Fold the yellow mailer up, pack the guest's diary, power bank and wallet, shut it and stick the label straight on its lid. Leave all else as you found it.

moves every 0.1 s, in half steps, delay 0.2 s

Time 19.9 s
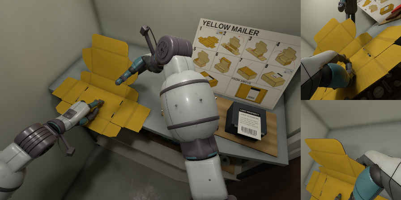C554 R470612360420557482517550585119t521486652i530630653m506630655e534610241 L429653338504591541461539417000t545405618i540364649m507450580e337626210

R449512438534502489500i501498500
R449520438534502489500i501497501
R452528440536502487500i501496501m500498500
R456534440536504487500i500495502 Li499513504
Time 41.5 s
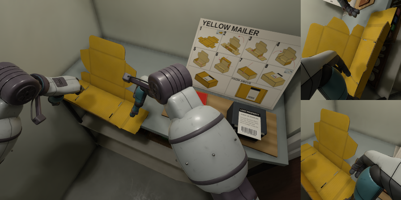C554 R483622335453588488512520597071t522512653i530604655m506603655e557611222 L414623344459587528427487433042t522485654i522399655m508446593e351621237

R509518516492534521500t500509500i500495500m500495500 L503558516497520497500
R507520517493534523500t500507500i500495500m500496500 L508580519497510497500
R509516516494532521500t500503500i500497500m500498500e479522479 L508584520
R505510509498520513500t500499500i500499500m500499500 L510576518
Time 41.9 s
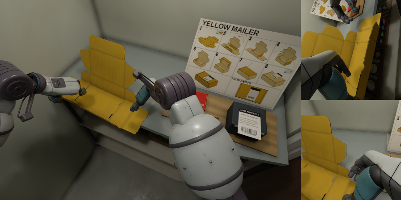C554 R484625339438579496531528591047t522523653i530592655m506590655e552617217 L414629347468589533414488450042t522485654i522399655m508446593e345619236

R503504503t500503499i500497499m500497499 L509560514
Rt500501500i500499500m500499500 L504536507
Rt500502500i500498500
Rt500505500i500497500m500499500 L496524501i500494501
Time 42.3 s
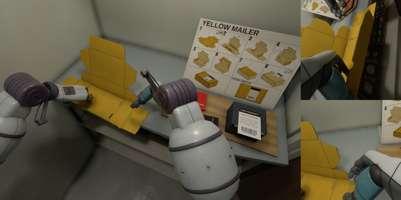C554 R485626342431572505541534585041t522527653i530588654m506588654e549620214 L417643351470589534413490452040t522485654i521403654m508446593e348621234

Rt500501500i501500500m500501500
R500500506t500499500i500501500 Li501493501
Rm500501500
Li501491501
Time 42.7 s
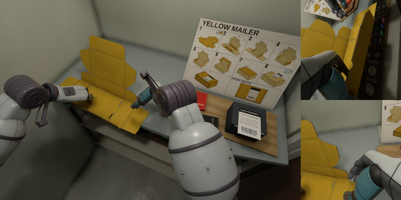C554 R485627341431572504541534585036t522530653i530586654m506587654e549620214 L417643351472589535413492452040t522485654i521403654m508446593e347621233

R500496508 Li501490501
Li501489501
R500496508 Li501489501
Li501488501
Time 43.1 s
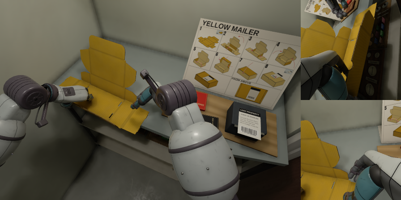C554 R485627341431572504541534585040t521527653i530588654m506588654e549620214 L416643351472589535413492452040t522485654i521403654m508446593e347622233

hold
Li501487501
Rt501501500i500501500 Li502486500
Rt522510500i501518501m500508502
Rt552534489i503547495m500535505 Li502485500
Rt563558470i506569480m500565497 Li502485500
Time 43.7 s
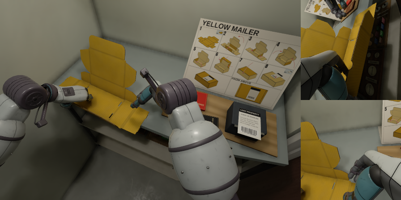C554 R485626342431572504541534585040t522528653i530588654m506588654e549620215 L416643351472589535413492452040t522485654i521402655m508446593e347621233

Rt543574451i506565469m501578480 Li502484500
Rt504572446i504538476m501559474
Rt484547464i502517486m501532480 Li503484500
Rt484521485m500511491 Li503483500
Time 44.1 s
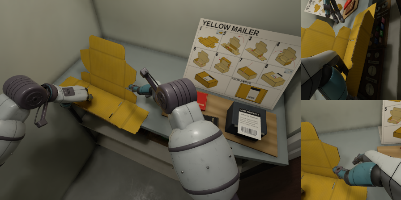C554 R485626342431572504541534585049t592593617i536663633m506663648e549620215 L416643351472589535413492452041t522485654i521402654m508446593e347621233

Rt492502502i502497503m500488508
Rt495489514i502484514m500428523 Li503482500
Rt487481521i503476518m501378489
Rt475475520i502472518m501388440
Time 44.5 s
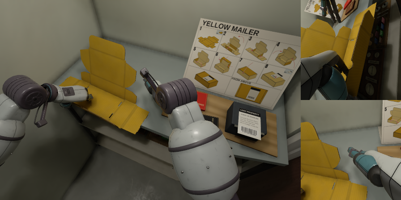C554 R485626342431572505541534585029t576626593i537672626m506680636e549620215 L416643351472589535413492452041t522485654i522401655m508446593e347621233

Rt476481512m503439426 Li502481499
Rt482489504i500487506
Ri500494503 Li502482499
Rt498496502m500501496
